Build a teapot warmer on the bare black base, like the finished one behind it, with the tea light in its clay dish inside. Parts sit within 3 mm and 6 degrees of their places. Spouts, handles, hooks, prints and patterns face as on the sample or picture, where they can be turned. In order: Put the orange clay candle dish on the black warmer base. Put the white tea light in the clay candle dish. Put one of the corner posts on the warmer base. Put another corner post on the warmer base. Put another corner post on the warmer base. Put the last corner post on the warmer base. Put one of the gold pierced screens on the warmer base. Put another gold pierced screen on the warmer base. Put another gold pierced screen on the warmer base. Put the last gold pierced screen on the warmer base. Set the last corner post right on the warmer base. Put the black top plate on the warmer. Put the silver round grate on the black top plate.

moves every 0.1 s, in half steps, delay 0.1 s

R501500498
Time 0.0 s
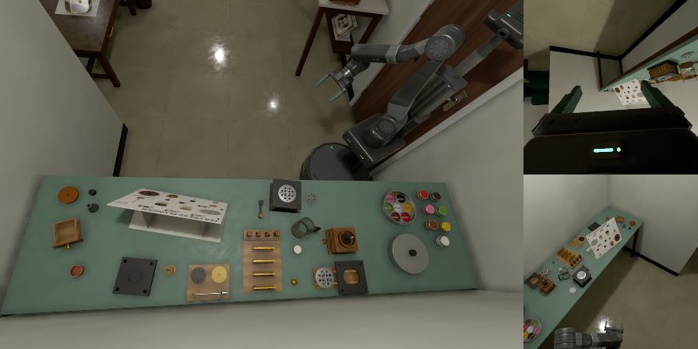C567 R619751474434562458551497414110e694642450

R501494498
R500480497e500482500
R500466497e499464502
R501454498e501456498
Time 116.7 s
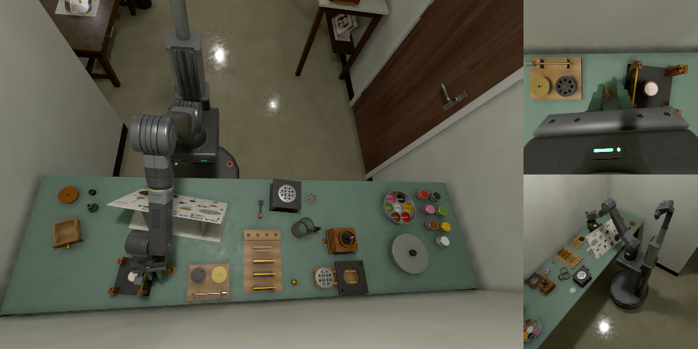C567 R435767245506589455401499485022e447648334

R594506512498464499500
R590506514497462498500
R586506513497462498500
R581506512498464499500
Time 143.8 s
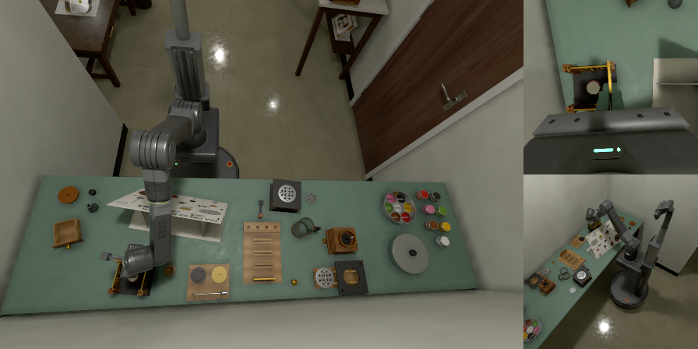C567 R403767259457590503506500600003e446655327

R500502503499502502500
hold
R502498501500500500500
hold
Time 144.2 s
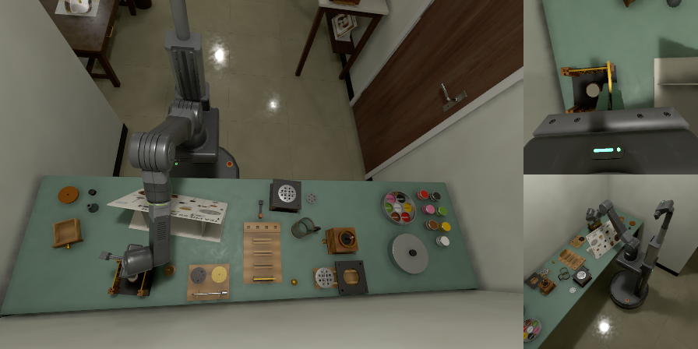C567 R403768259456590503508500600003e445656326

hold
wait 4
R502502501
R504506501
R504508501
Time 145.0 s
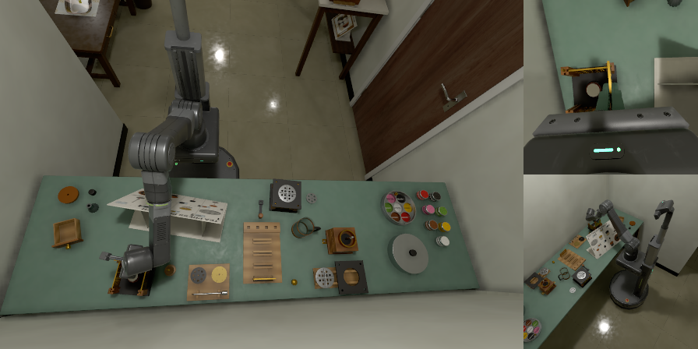C567 R403769259456590503508500600003e445657325

R502508501
R500508503
R500506503
hold
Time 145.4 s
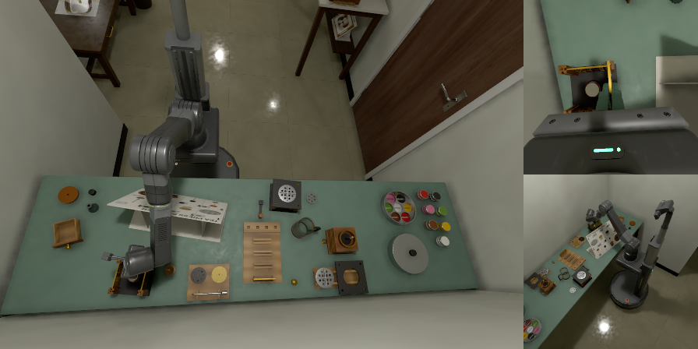C567 R403771259456590503508500600003e445658324

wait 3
R502498501
R503500502
hold
R502498501
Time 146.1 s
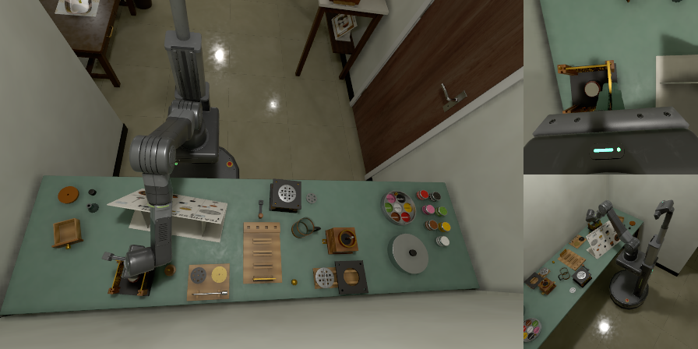C567 R404772259456590503508500600003e446658324

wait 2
R500508503
R500520503
R500532503
R502536501
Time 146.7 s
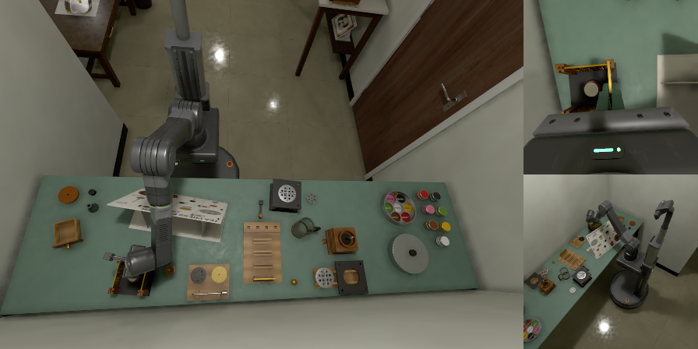C567 R404775259456590504508500600003e446661322

R502538501
R500536503
R499528502
R500518503
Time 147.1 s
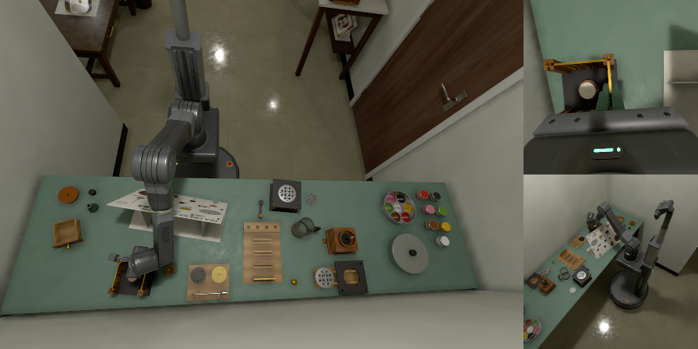C567 R404783259456590503508500600003e445664319

R502510501
R502508501
hold
hold
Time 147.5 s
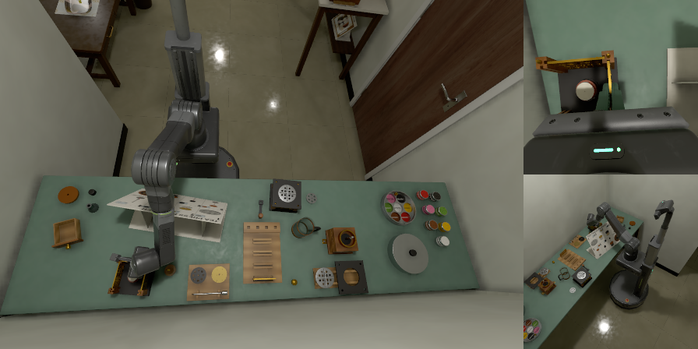C567 R404786259456590503508500600003e445667318

R500504503500500500515
hold
hold
hold
hold
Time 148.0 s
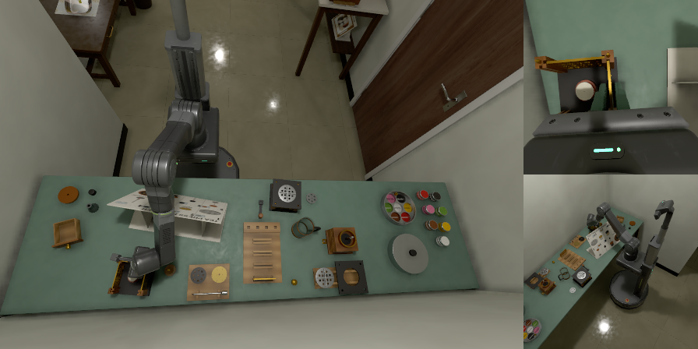C567 R404787259456590504508500600018e445667317

hold
hold
hold
R500492500
R500486500
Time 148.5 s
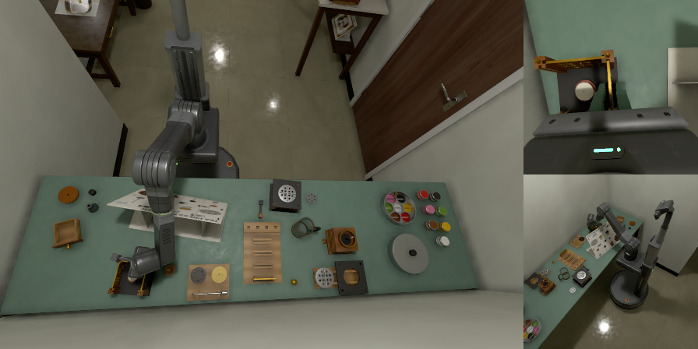C567 R404787259456590504508500600018e445667317

R500476503
R503468502500500500504
R510460497500496500500
R519456492500490500500
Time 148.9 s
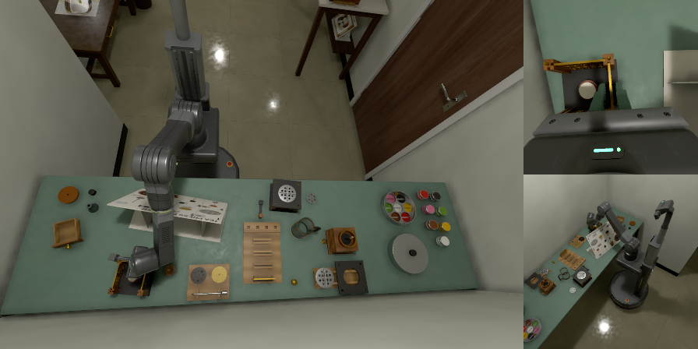C567 R404781259456590503508500600018e445664319

R535454484499482502500
R551456479499474502500
R559458475500468503500
R559460475500464503500
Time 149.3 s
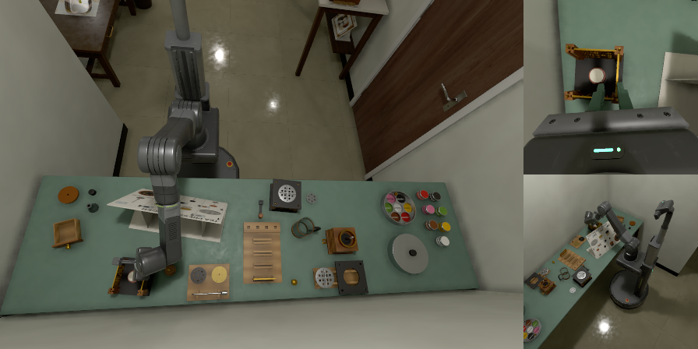C567 R413771255455589496491500600022e450658324

R558464477499464502500
R555466477499464502500
R554470479498462503500
R552474482498462503500
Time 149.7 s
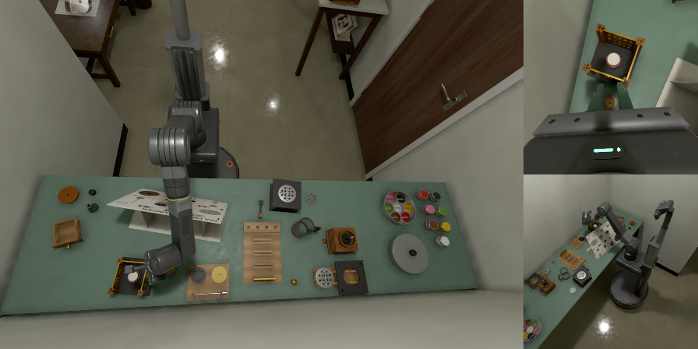C567 R426763249456588483464500593022e456653329

R552474482499464502500
R549476482499464502500
R549480485498462503500
R549480485498462503500
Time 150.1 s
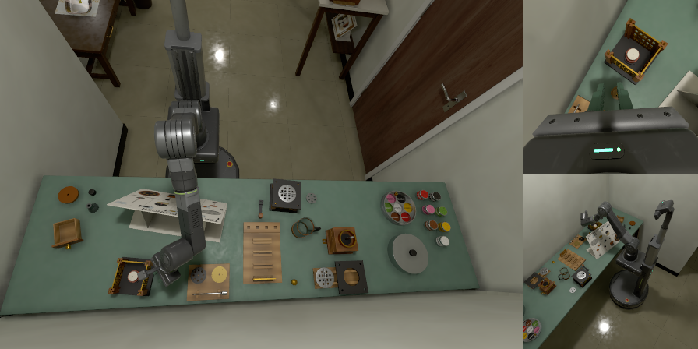C567 R437758245461587470439500579022e461650333

R549480485499464502500
R550482488497464500500
R549484489497462500500
R549486489497462500500
